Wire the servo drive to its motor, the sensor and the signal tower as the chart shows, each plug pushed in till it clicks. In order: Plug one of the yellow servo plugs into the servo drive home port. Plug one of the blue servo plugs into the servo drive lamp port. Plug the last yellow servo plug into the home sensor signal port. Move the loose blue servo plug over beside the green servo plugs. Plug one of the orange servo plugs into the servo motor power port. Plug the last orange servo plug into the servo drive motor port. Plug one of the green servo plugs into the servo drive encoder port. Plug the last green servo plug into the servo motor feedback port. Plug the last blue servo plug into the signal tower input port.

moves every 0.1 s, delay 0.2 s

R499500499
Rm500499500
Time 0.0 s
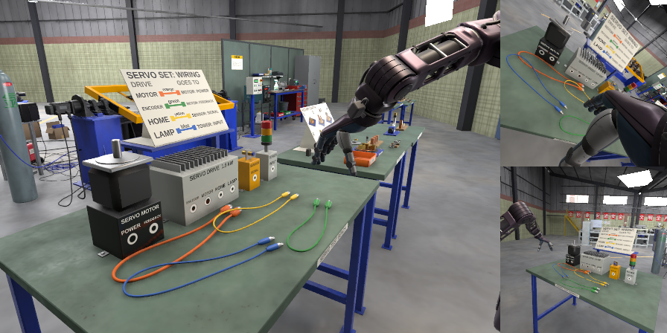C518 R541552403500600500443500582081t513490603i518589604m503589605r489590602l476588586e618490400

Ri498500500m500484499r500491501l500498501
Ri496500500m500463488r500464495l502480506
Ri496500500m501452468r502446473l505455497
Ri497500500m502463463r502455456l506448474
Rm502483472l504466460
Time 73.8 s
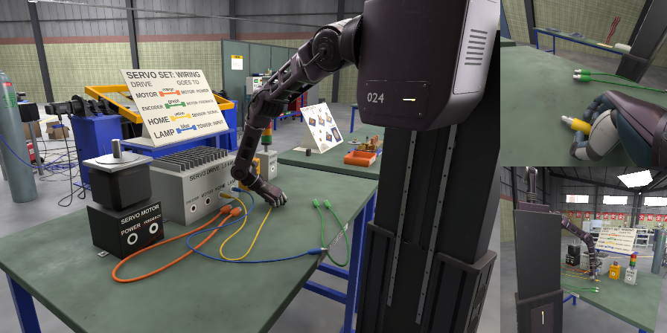C518 R523622513524588542587500451010t515523591i515555592m505536562r492533555l482533550e512526484

Rt499498500i500495500
Ri501494500
hold
Rt501504498i501497497l501500499
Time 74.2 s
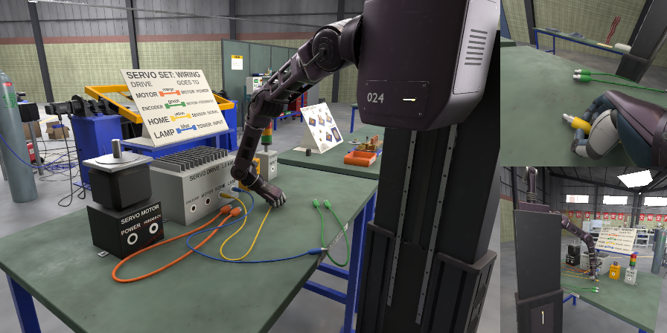C518 R523622513524588542587500451008t514523591i515550592m506536562r492533555l482533550e512526484

Rt501510496i501494495m500500498r500500498l501500498
Rt502513495i502492494m500500497
R500496498r500500497l500500498
R500489498t501511496i502490495m500500497l500500498
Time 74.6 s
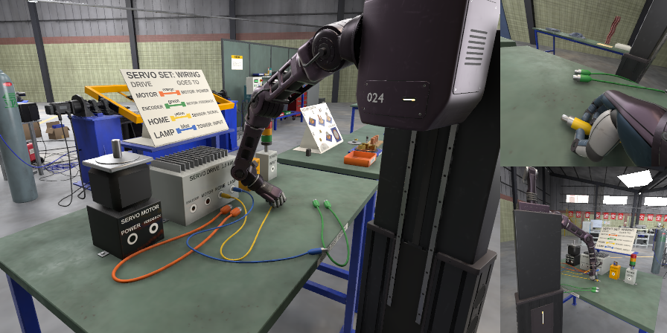C518 R523622513524588542587500451005t515525590i515548591m506536561r492533554l482533549e512526484

R500481499m500500497r500500498
R500475499i499489494r500500498l501500498
R500474499t502509495i497491495m500500497r500500498
R501477499t503506497i496494497r500500498l500500498
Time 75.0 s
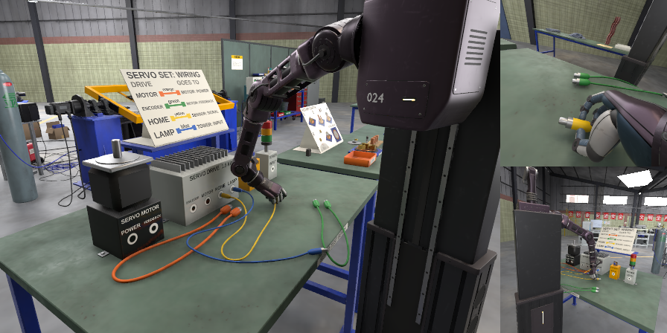C518 R523617513524588542588500452004t513525591i521548592m506536557r492533552l482533547e511521485

R501483499t503505497i496495497m500500497r500500498l500500498
Ri498495497r500501498
Rt501504498m500501498l500501498
R500499499r500501499
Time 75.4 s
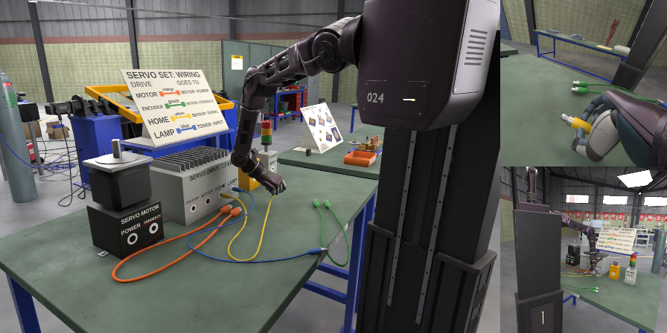C518 R523609513523588542588500452005t515525591i516548592m506537554r492533549l482533545e507511488

hold
Rr500501499l500501499
Rt500505497
Ri501494497
Rr499501499
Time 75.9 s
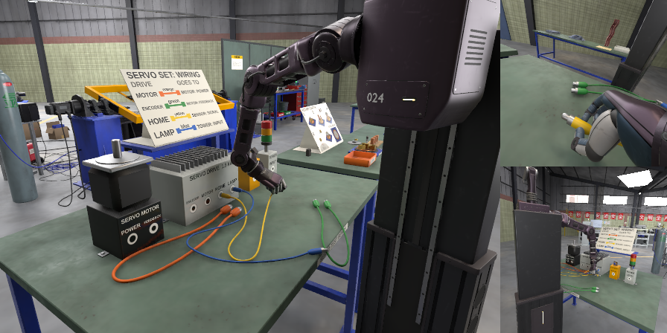C518 R523609513524588542587500451005t515525591i515548592m506537553r492535548l482535543e507511488

Rt500506498
R500499499501499500500t500507497i501492496
R500497502500494501500t501509496i502491495r500501500
R500495507500487501500i502490494
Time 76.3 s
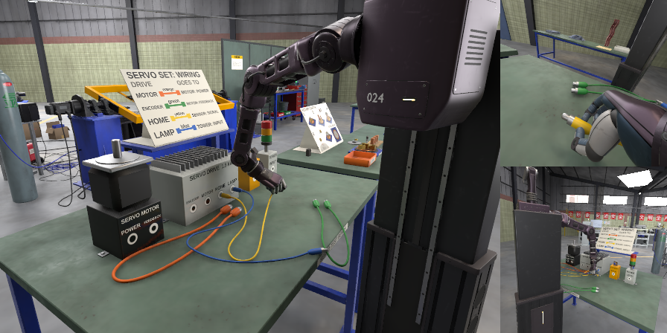C518 R523609513524588542587500451005t515525591i515548592m506537553r491535547l482535542e507511488

R500492512500480501500t501511495i502488494
R500491515500475502500
R500489518499473502500
R500490518499473502500
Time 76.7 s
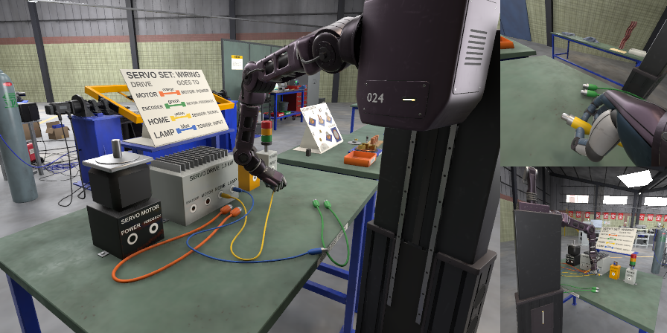C518 R522607518511588546596501474005t515525591i519548593m506537553r491536547l482535542e505506488

R500490518499473502500
R500490518499472502500t502510495i497490494
R500492518498472501500t503508496i497491495
R500494518498472501500
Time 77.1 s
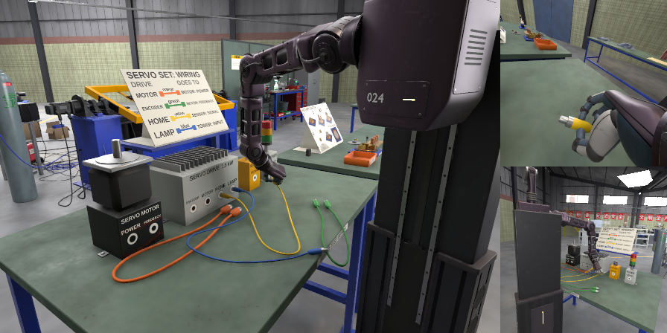C518 R522604524494589546600504505005t514525591i520548593m506537553r491536547l482535542e504501488

R499496519499473501500i501492495
R499498519499473501500t500509496
R499502519498472501500t500511495i502490494
R499504518498472501500t500513494i502489493
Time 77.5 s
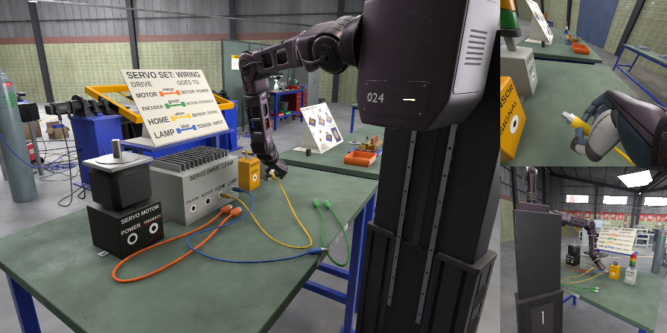C518 R521602532477589539591505541005t516525591i515548592m506537553r491536547l482535542e504499488

R499506519498472501500t501514493i503487492
R499508518498473500500t501516492i501485490
R499507516498476500500t502517491i500484489
R499505512499481500500
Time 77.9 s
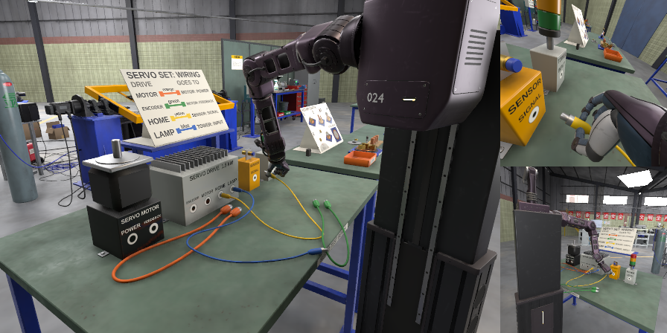C518 R520605540464590523567508574005t515525591i516548592m506537553r491536547l482535542e508503490

R499503506500489500500
R499501502t502515492i502486491
Rt501510495i501491494
Rt501508496i501492495
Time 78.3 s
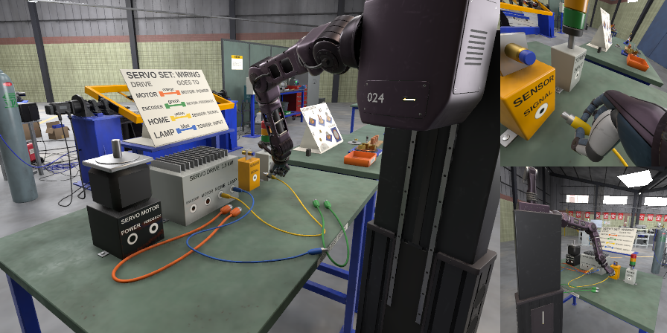C518 R520607543461591515553509584004t515525591i516547592m506537553r491536547l482535542e511506491

Ri501492496
hold
hold
R500506497504501502500t500507497i501493496
